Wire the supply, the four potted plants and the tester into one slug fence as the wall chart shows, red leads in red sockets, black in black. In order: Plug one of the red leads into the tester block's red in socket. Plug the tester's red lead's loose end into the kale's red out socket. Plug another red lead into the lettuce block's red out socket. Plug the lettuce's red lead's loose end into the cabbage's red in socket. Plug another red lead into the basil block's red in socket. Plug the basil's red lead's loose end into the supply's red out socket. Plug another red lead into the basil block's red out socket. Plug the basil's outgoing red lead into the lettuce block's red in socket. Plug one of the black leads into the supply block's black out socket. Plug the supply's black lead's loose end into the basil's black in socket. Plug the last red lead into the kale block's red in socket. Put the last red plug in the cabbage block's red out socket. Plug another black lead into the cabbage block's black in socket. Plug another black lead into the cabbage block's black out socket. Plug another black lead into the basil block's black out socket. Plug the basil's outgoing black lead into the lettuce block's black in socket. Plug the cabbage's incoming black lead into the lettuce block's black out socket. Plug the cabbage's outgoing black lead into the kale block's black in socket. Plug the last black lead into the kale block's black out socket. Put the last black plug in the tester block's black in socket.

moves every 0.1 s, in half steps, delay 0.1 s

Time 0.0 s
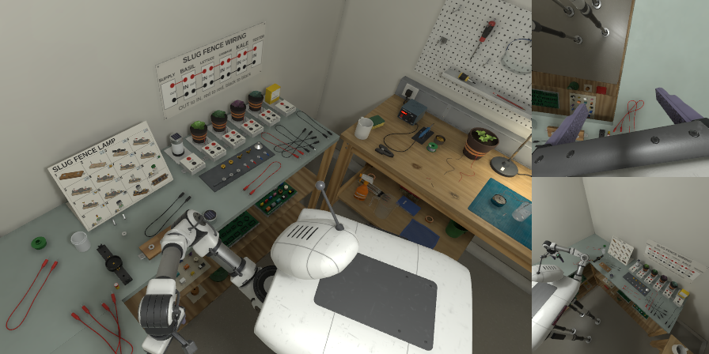C549 R463750321500600500463500407110e466736400

hold
R500496500
R500482500e500482500
R500466500e500464500
R500452500e500454500
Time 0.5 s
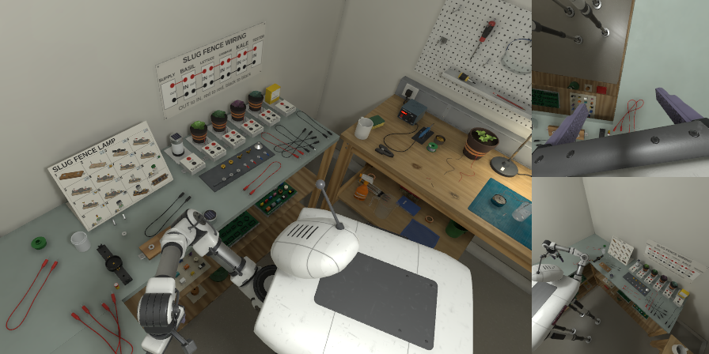C549 R463748321500600500463500407110e467734400

R500446500e502452496
R500450500e502454498
R502456500e500456500
R500458500e500456500
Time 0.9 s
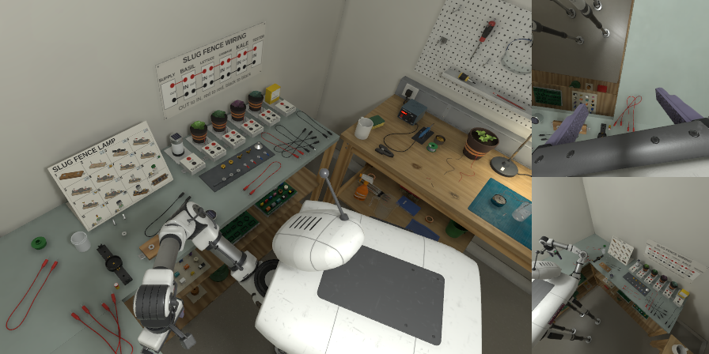C549 R463737321500600500463500407110e467724399

R500460500e500458500
R500470500e498464502
R500486500e496480504
hold
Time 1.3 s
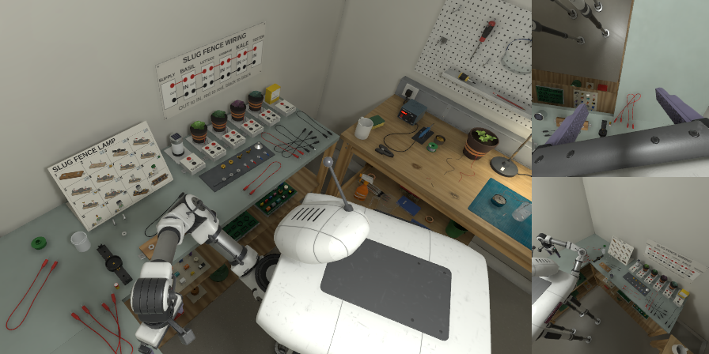C549 R463730321500600500463500407110e467716400

hold
hold
hold
hold
B500498499
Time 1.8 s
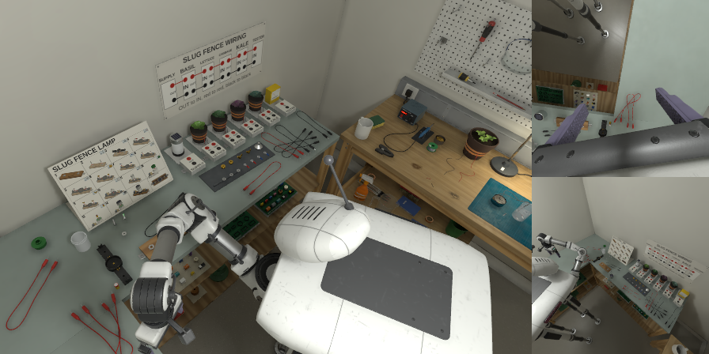C549 R463730321500600500463500407110e466715400

B500495498
B500491496
B500487494
B500483493
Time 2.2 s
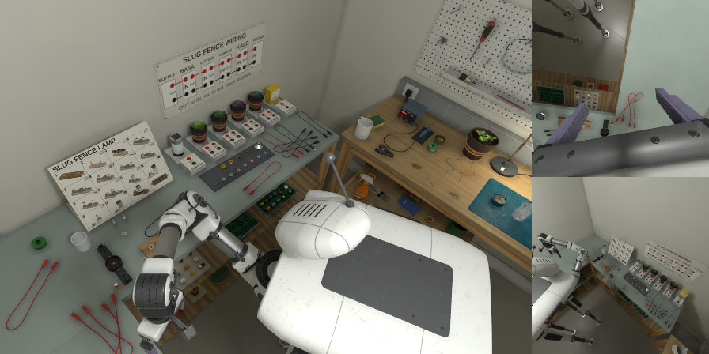C549 R464730324500600500462500407110e467715402

B500480492
B500477490
B500474488
B501471487
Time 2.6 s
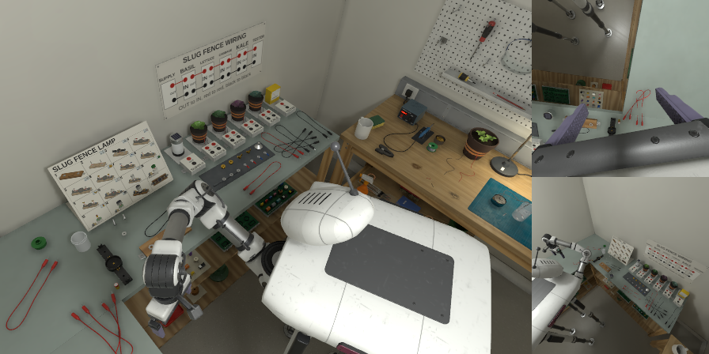C549 R466730336500600500460500409110e472715413

B501468486
B500465485
B500462484
B500460483
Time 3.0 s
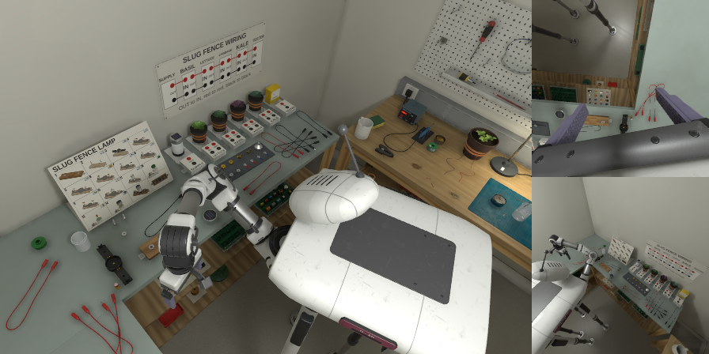C549 R471730354500600500456500410110e479715430

B500459482
B500458481
B500456481
B500455480
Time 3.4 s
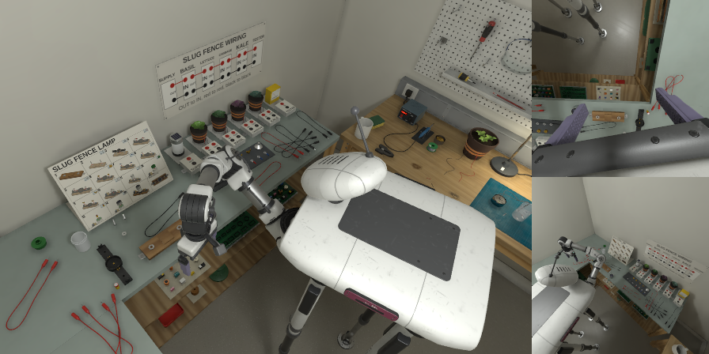C549 R478730376500600500451500413110e490715452

B500454480
B500454480
B500453480
B500454480
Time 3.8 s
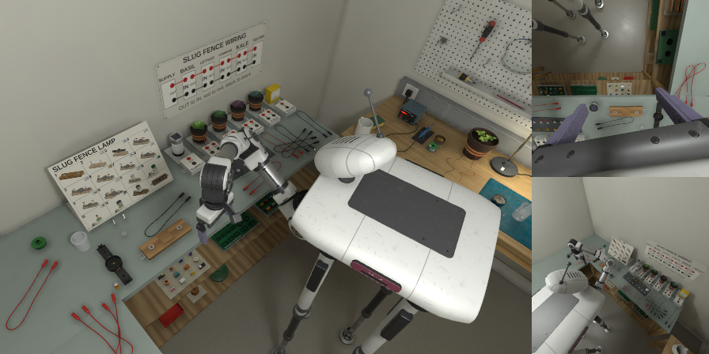C549 R488730401500600500446500416110e504715475

B500455480
B500456480
B500456481
B500458482
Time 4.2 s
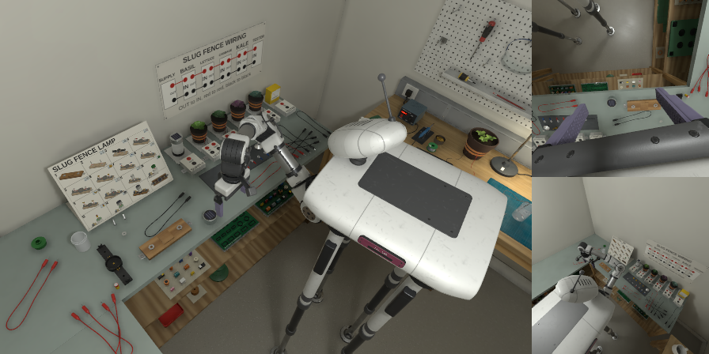C549 R498730424500600500441500419110e519715498

B500460483
B500462483
B500464484
B500467485
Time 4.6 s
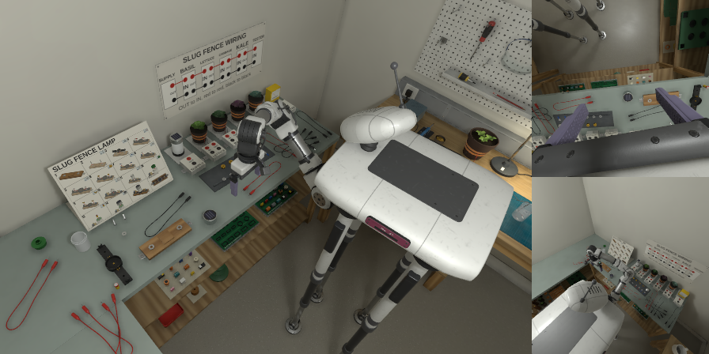C549 R509730445500600500437500422110e534715517

B500469487
B500472488
B500476489
B500479491
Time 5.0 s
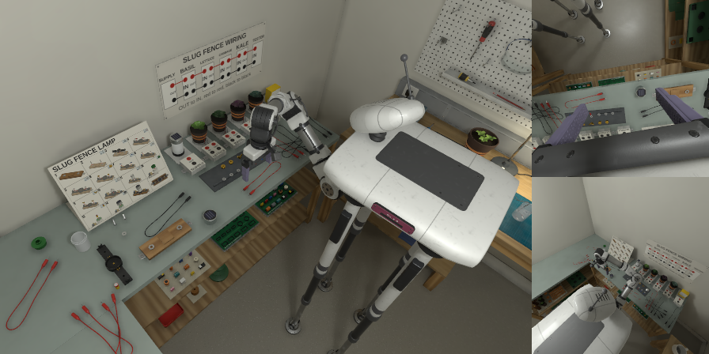C549 R517730459500600500434500425110e545715531

B500482493
B500486494
B500490495
B500494497
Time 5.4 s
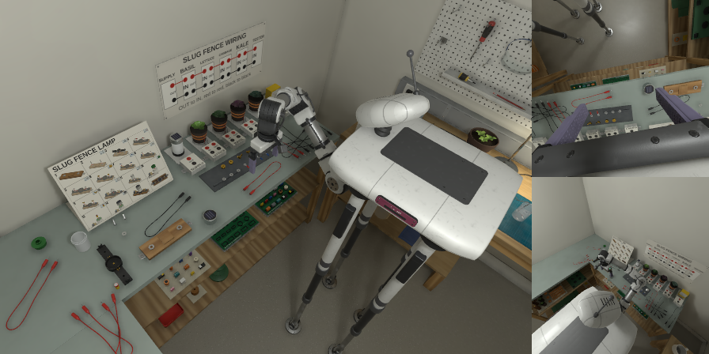C549 R523730467500600500433500426110e553715539

B500497499
hold
hold
R503506514500510500460
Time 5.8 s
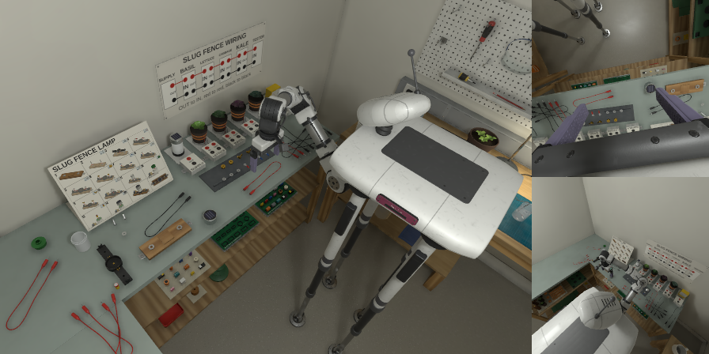C549 R523730468500600500432500426110e554715541

R509512529502520502460
R516522557502528504460
R523532578502532504460
R526538594504536502460
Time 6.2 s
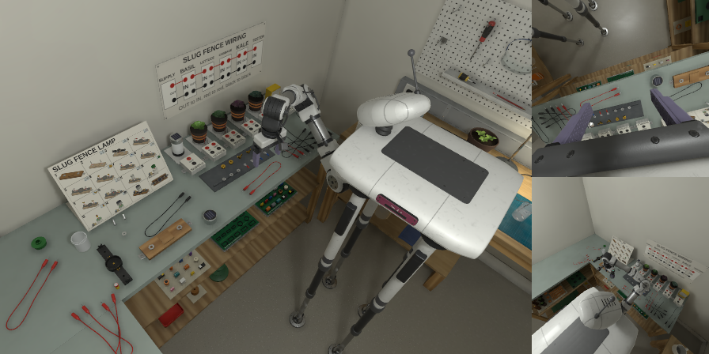C549 R526733477498600501422499438087e559716546

R529538597504536502460
R529538597504536502460
R529538597504536502460e600520553
R529540597504536502465e613510542
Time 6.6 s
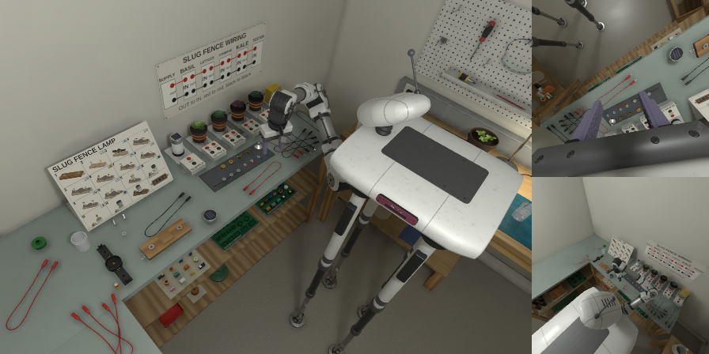C549 R532742497498600504408499460051e575723560

R529540597504536502500e610514534
R529540597504534500500e613510522
R527538600506534499500e606510515
R529538597506536499500e605506505
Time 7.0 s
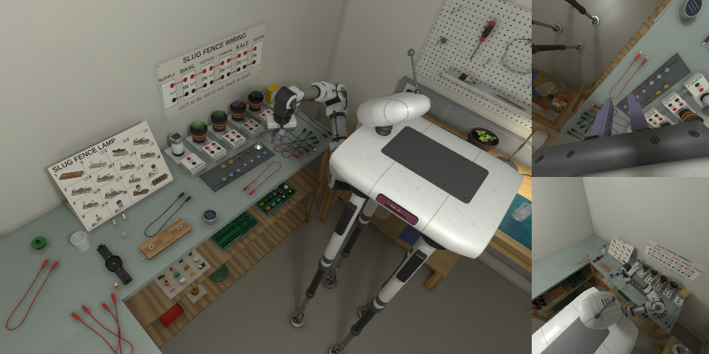C549 R538750518499600508401500485024e599726568

R527538598506536499500e600502497
R527538600506536499500e588510496
R527538600504536500500e574518496
R527540598504536500500e577500484
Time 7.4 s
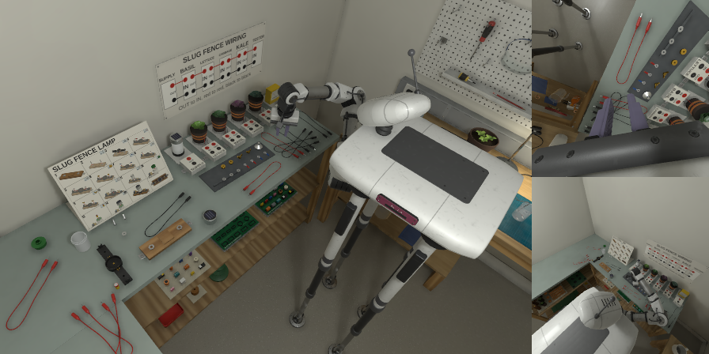C549 R544758539502599511401500511024e619728568

R527540598506534499500e568496481
R529538597506534499500e553508488
R527540600506536499500
R527540602506536497500
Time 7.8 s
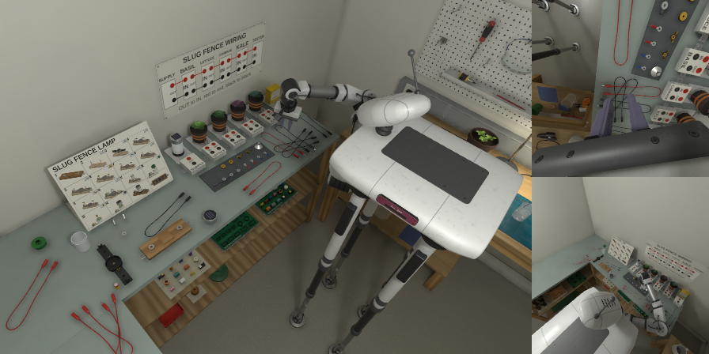C549 R551767559505599513407500536024e633730565

R527538600506536497500
R524536596504536500500
R524534590504534500500
R517526569504530498500
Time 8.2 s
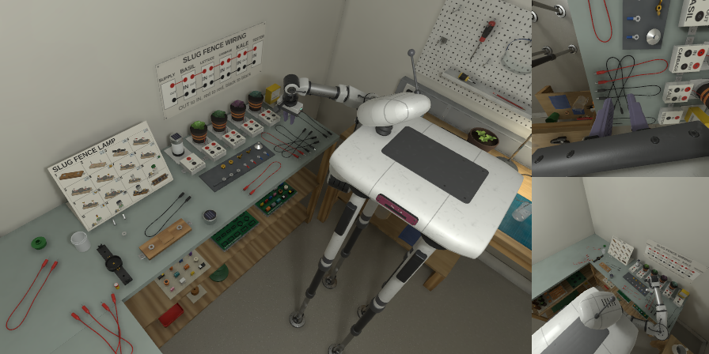C549 R557775580510599514420500560024e639734565

R511518543504524498500
R502508520504514498500
hold
hold
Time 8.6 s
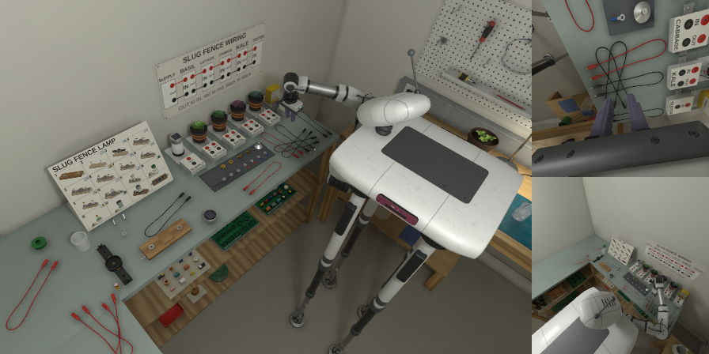C549 R559778588514598514429500571024e639735565

R500498500
R500500500500502500500
R502504500502510500500
R504510498504518498500
R510518495505528493500
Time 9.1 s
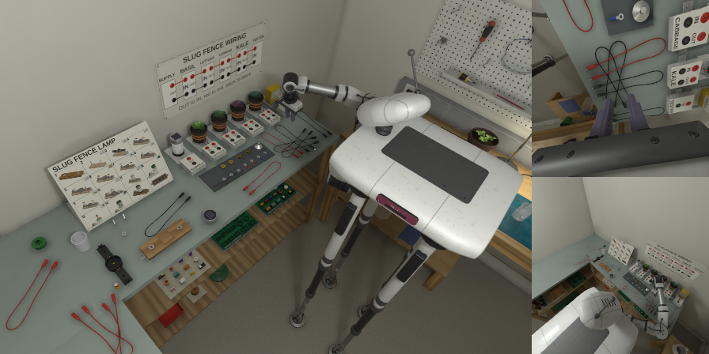C549 R559779588515598514431500573024e638734565

R513524493505534491500
R515528492505536491500
R515530492505536493500
R517530490503538492500
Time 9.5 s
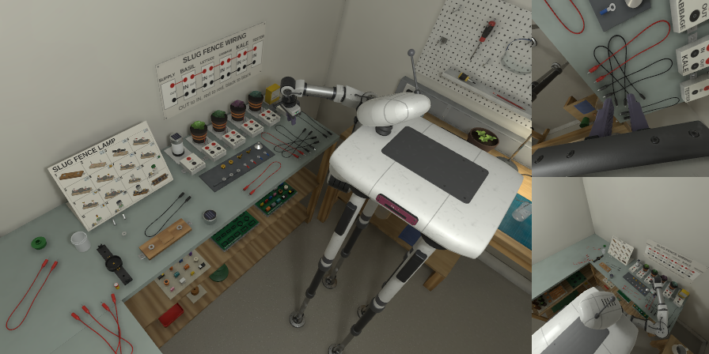C549 R562783587523596513450500586024e637733565

R517530490503538492500
R517532492503536492500
R517532492503536492500
R517530492501536490500
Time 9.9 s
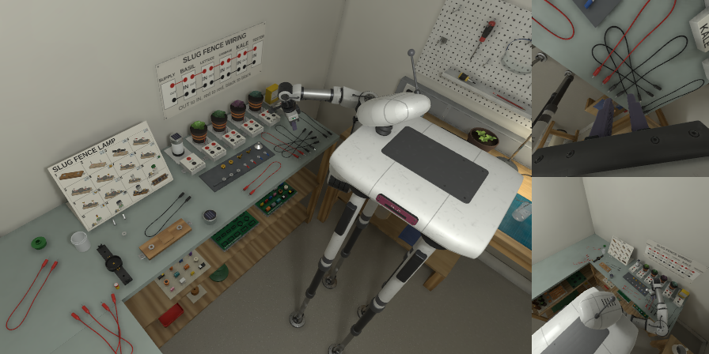C549 R565790585532594509475500597024e635732566

R517530492501536490500
R517530492501536490500
R517530492499536492500
R517530492499538492500
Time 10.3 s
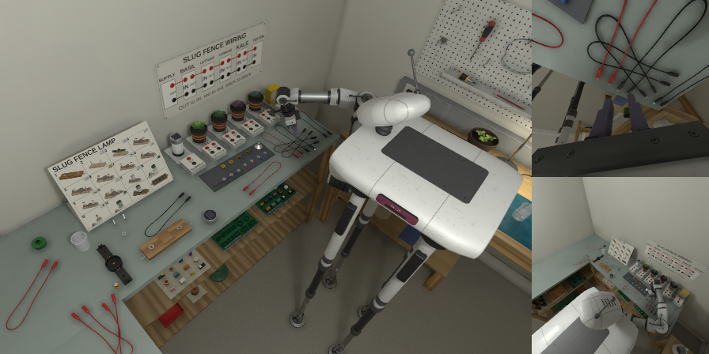C549 R569796583540592500501500600024e633733567

R519532492499538490500
R519532492497536490500
R517530492497536490500
R517530492497536490500
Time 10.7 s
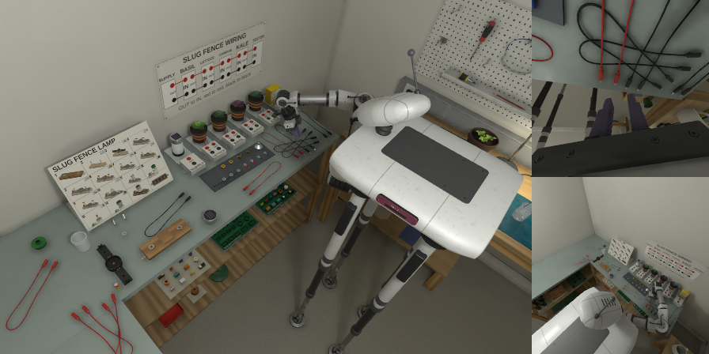C549 R573803582544589487528500596024e633736568

R519530492497536492500
R519530492495536492500
R517526494495534492500
R511520495495524494500
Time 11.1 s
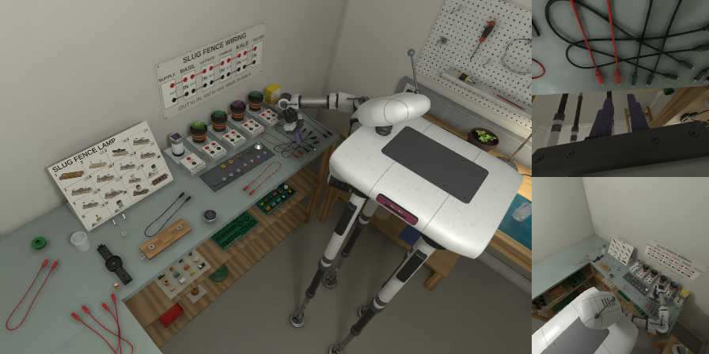C549 R577809580544585473553500585024e634739568

R508514497498512498500
R504506498500504500500
hold
hold
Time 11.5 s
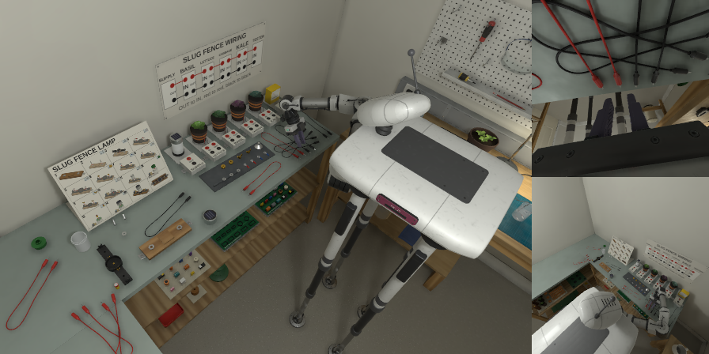C549 R578812579543584466562500578024e635741569

R500500500
R502504500
R502526498
R504548496
R504560496500498500500
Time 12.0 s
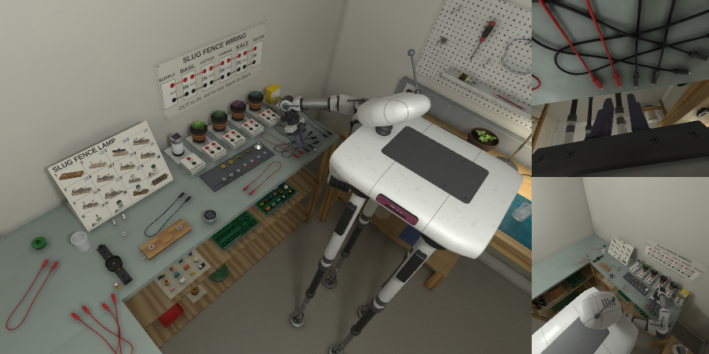C549 R579814579543584466562500578024e636742569

R502556498
R502542500
R500526500
R500512500
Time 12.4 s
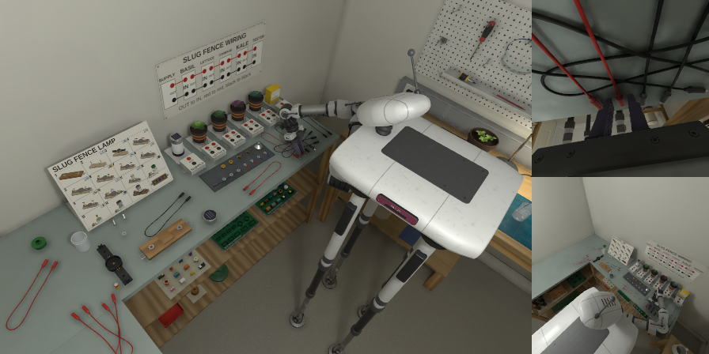C549 R579826578543584466562500579024e635748571

R500512500500500500476
hold
hold
hold
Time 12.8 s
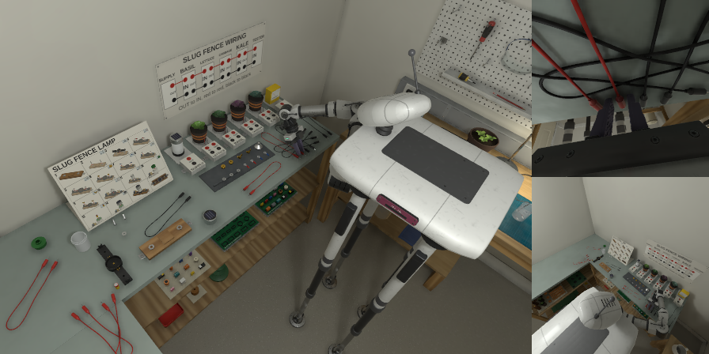C549 R579826578543584466562500579016e634748571

hold
hold
R500504500
R500492500
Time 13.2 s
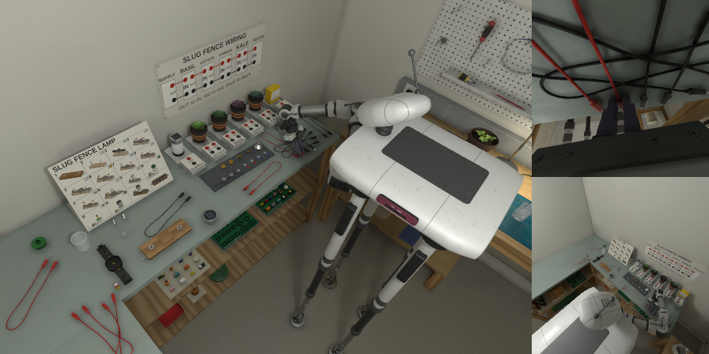C549 R579826578543584466561500579010e634748571

R502464500
R502428500
R500406500502500504500
R500398500507502511500
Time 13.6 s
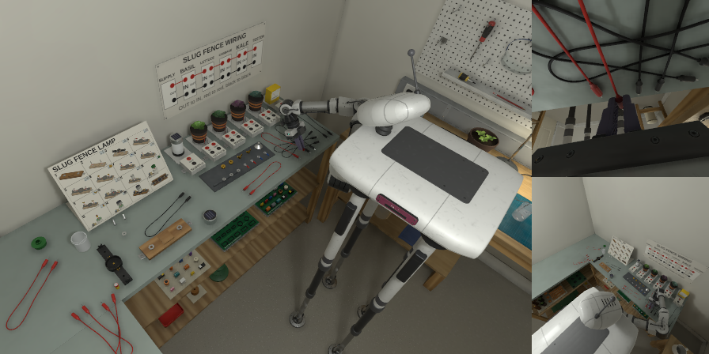C549 R579816578543584467561500579010e636744569

R500398502514502519500
R501396508519502524500
R494404523521502528500e548468461
R487418548521504528500e540508482
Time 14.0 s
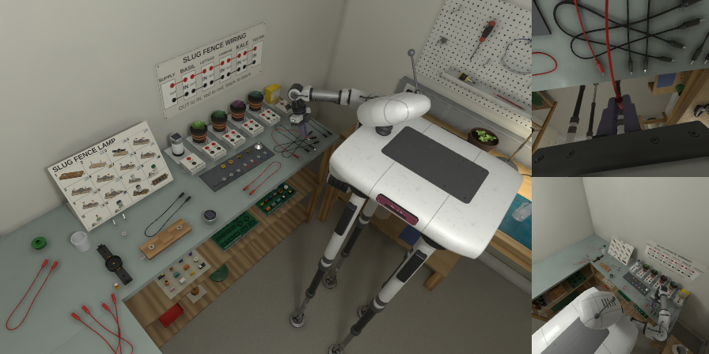C549 R579794580529593477562500578010e644731561

R482442572521504528500e526526497
R478468591523504528500
R474486597523502530500
R473494600523502530500
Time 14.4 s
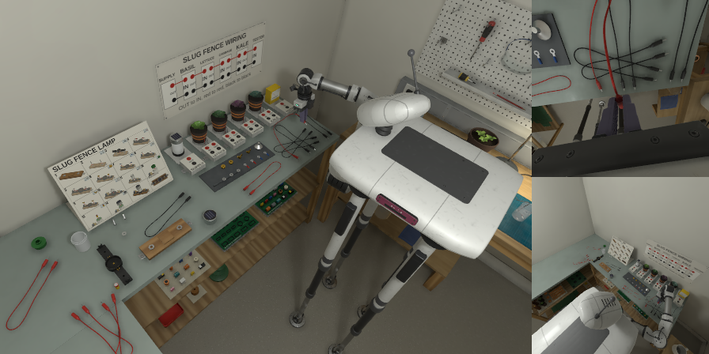C549 R575783595509599492564500577010e650733559

R475496599525504529500
R475496599525504527500
R475496601525502527500
R473498602525502529500
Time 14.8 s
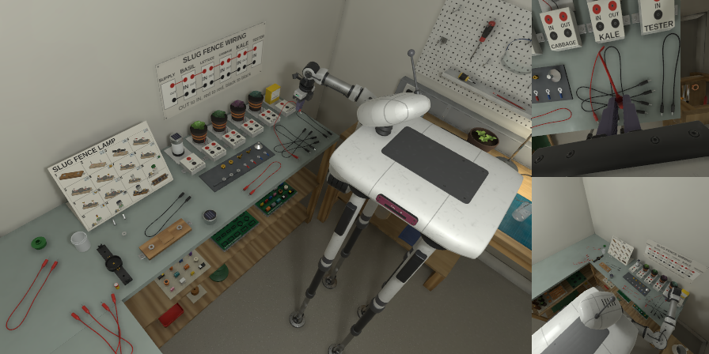C549 R571781616489599509566500575010e651738560

R473498602525504529500
R475496599525504527500
R475496599525502527500
R473498600525502529500
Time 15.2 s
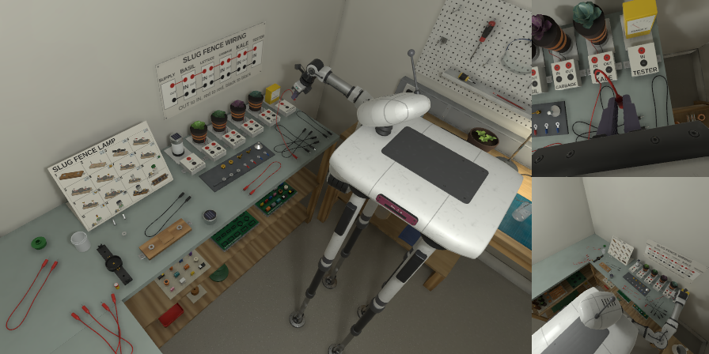C549 R566780637471592527567500574010e650745563

R473500602527504529500
R475500599527504527500
R474512595527504527500
R475532589525504527500
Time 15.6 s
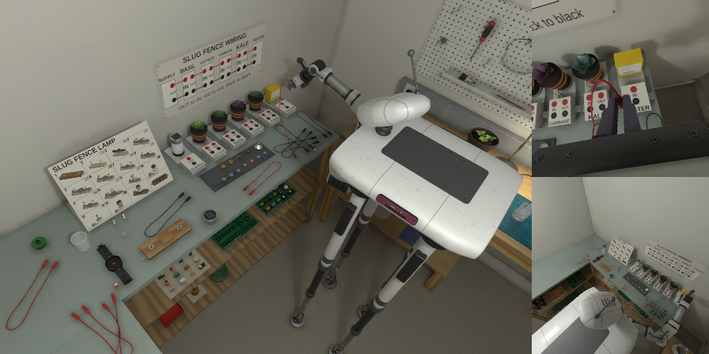C549 R561779657454578543569500573010e647754567

R482560572525504527500
R489586543527502527500
R494598519522502522500
R496600504514502515500
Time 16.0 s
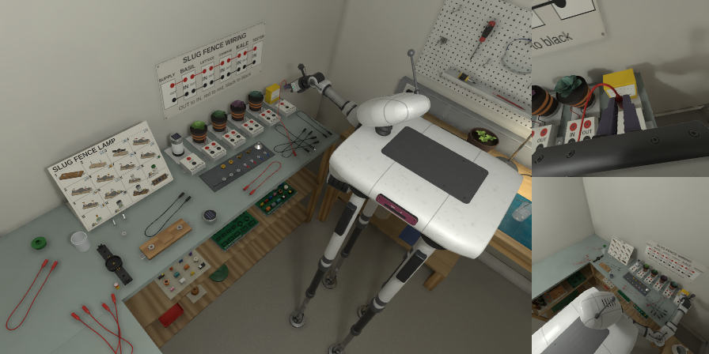C549 R558793670442559557570500571010e647769568

R498586500
R498562498
R500534500500500500500
R500514500
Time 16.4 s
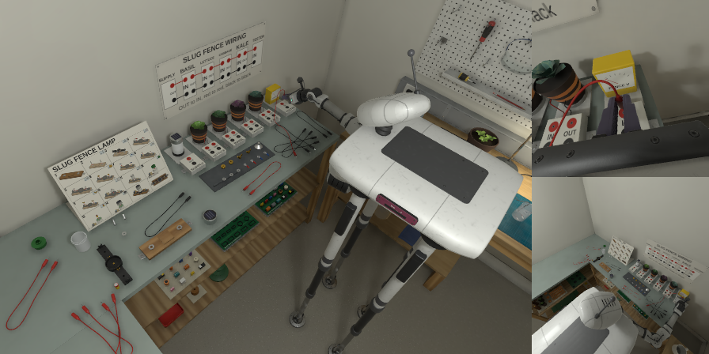C549 R558808670440554559571500571010e649782565

hold
hold
hold
hold
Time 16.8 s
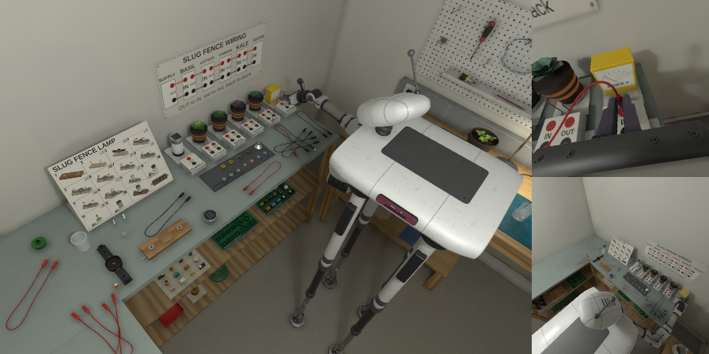C549 R558809670440554560571500571010e648783565

hold
R498506498
R494512499
R494514499
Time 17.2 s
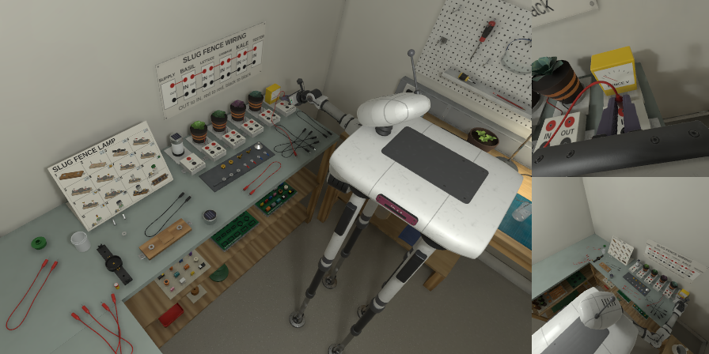C549 R557810670440554559571500571010e648783565

R498514500
R500512500
R500512500
R500512500
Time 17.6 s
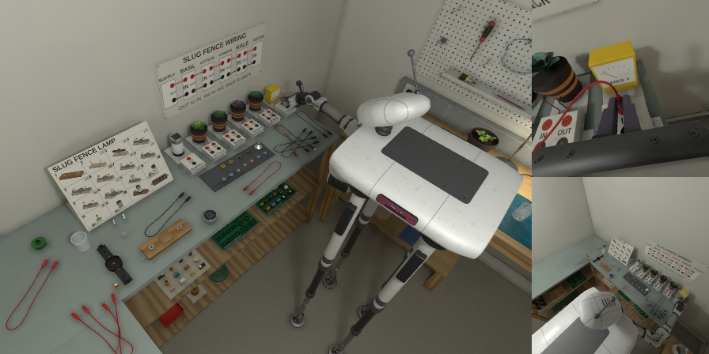C549 R557812670440554559571500571010e648785565

R500512500
R500514500
R498514502
R498512502
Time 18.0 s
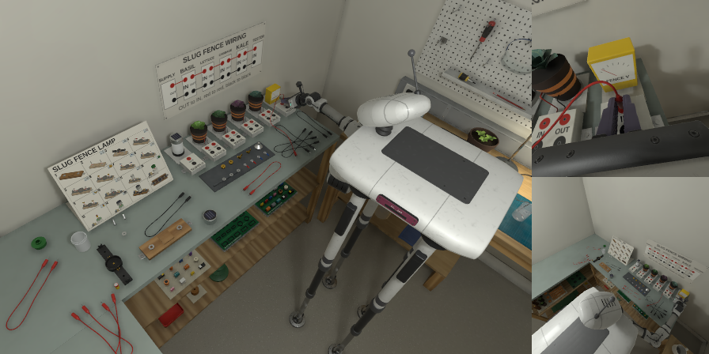C549 R557814670440553560571500571010e648786564

hold
hold
R498516500
R498524500
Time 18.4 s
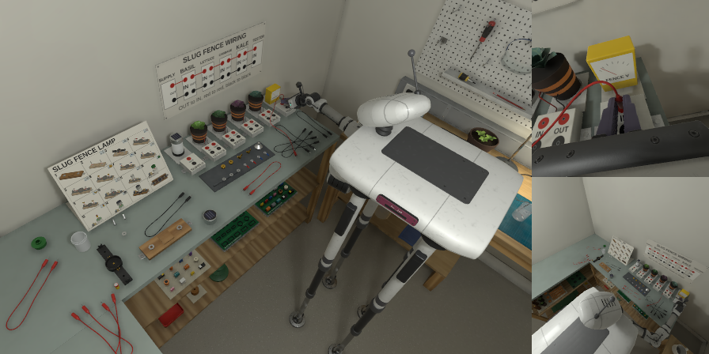C549 R557814670440554560571500571010e648786564

R498530502
R498534502
R498534502
R498532502
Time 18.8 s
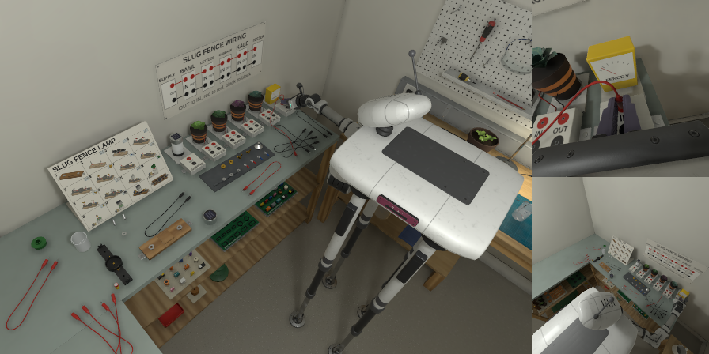C549 R557815670439551561571500571010e648788564

R498524502
R498514502
R498510502
R498508502
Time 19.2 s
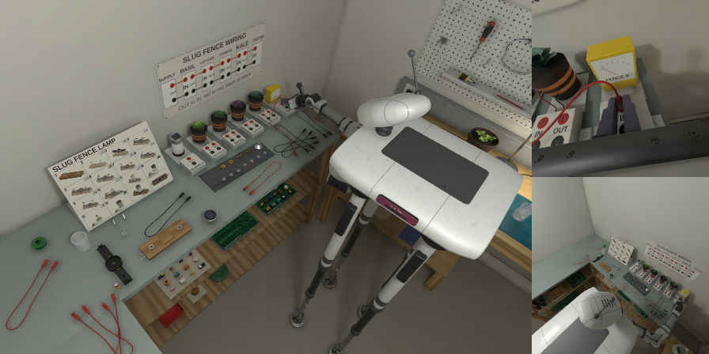C549 R557815670440553560570500571010e648787564

hold
hold
hold
hold
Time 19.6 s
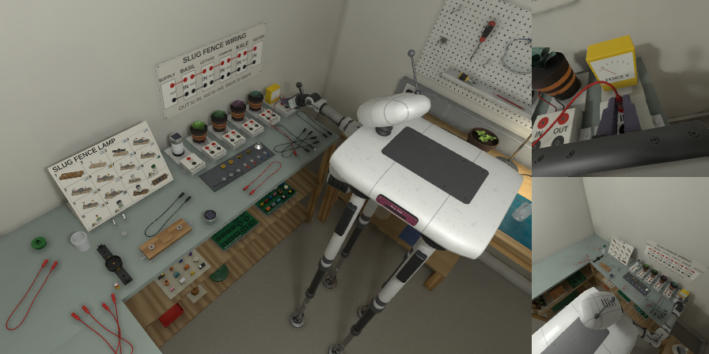C549 R557815670440553560571500571010e648786564

R498504502496500496500
R496500502493500495500
R496500502495500494500
R498502502
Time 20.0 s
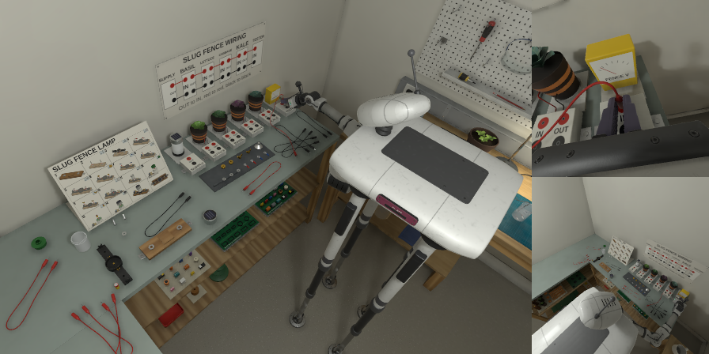C549 R557814670442557558570500571010e647785565

R498512502
R498522502
R498528502
R498532502
